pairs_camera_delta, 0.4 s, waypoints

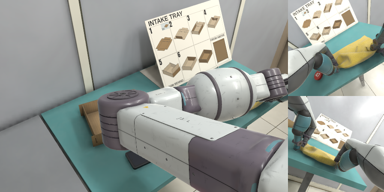R 485 2 1049, -38 39 84, -43 -88 21, 0, tips 15 49 153, 26 63 155, 9 56 79. L 336 58 993, 9 72 68, 53 54 -65, 0, tips 21 -48 154, 24 -68 156, 9 -54 80. Base. Camera 710, -1 -76 -65

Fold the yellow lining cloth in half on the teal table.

R: position x=+0 y=-4 z=+0 rotation rx=-1.5 ry=+0.8 rz=-0.9 grip=+1 thumb thumb_x=+7 thumb_y=+19 thumb_z=-6 index index_x=+3 index_y=-18 index_z=-7 middle middle_x=+0 middle_y=+0 middle_z=+0 | L: position x=-1 y=-2 z=-1 rotation rx=+0.0 ry=-0.8 rz=-0.6 thumb thumb_x=+2 thumb_y=-20 thumb_z=-7 index index_x=+3 index_y=+19 index_z=-7 middle middle_x=+0 middle_y=-2 middle_z=-1 | base forward=+0 left=+0 turn_left=+0.0
